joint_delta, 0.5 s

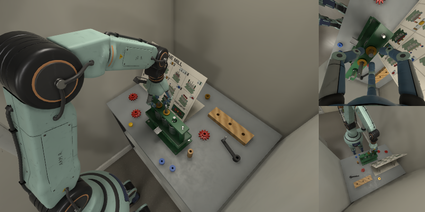R joints -16 17 105 -1 54 12, 441 131 1064, -1 1 -100, 100 8 -1, 41, tips 0 -29 147, 25 14 147, -25 14 146. Torso joints 311. Base. Camera 193 -245 1659, 32 48 -82, 77 -63 -7

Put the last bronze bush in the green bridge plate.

R577514361616549541559t500471500i526515500m474515500 B500500500
